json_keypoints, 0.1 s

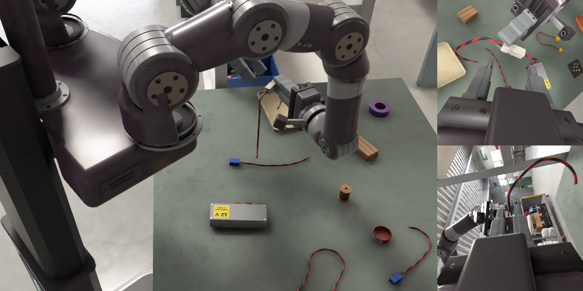R 453 -95 220, 23 97 0, 0 1 -100, 15. L 421 -37 236, 12 -80 -59, -91 -32 25, 54. Base. Camera -257 -712 908, 46 55 -69, 76 -65 -1
{"right": {"points": [425.2, -212.0, 219.1, 452.7, -95.2, 237.1, 452.6, -95.0, 202.2]}, "left": {"points": [407.0, 58.4, 306.9, 387.2, -49.4, 245.6, 455.1, -25.4, 226.6]}, "base": [0.0, 0.0, 0.000]}

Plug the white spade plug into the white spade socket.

{"right": {"points": [425.3, -211.6, 219.4, 452.8, -94.8, 233.6, 452.8, -94.7, 206.2]}, "left": {"points": [405.1, 42.8, 318.0, 386.3, -54.4, 240.5, 457.8, -34.8, 234.3]}}
